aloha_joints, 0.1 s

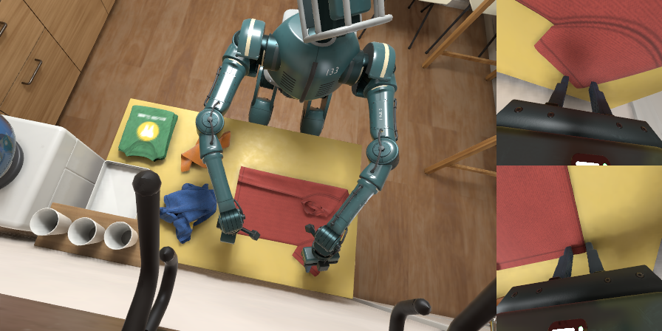R joints 87 14 -95 42 -88 84 -62, 629 -165 777, 0 0 -100, 100 -1 0, 26. L joints 94 7 -122 40 97 -56 52, 708 150 779, 41 11 -91, -26 96 0, 39. Torso joints 261. Base. Camera 735 -144 1796, -33 0 -94, -17 98 6
[1.636, 0.117, -2.134, 0.703, 1.695, -0.982, 0.916, 0.36, 1.513, 0.248, -1.658, 0.729, -1.532, 1.461, -1.077, 0.23, 0.261, 0.000, 0.000, 0.000]

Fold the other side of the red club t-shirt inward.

[1.632, 0.116, -2.134, 0.700, 1.694, -0.981, 0.915, 0.36, 1.512, 0.246, -1.658, 0.727, -1.532, 1.460, -1.078, 0.23, 0.261, 0.000, 0.000, 0.000]
